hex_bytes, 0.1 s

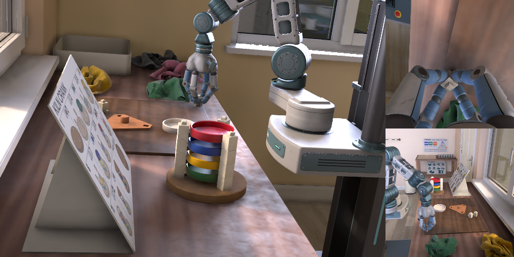R 65 470 1808, 0 100 0, -91 0 42, 21, tips 0 -20 158, 20 0 158, 0 19 159, -21 0 158. Camera 509, 3 31 95, 100 -9 0

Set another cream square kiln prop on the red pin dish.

800800800800800800F5C8008387EC8058007EC8007AD7EF81A8007EE
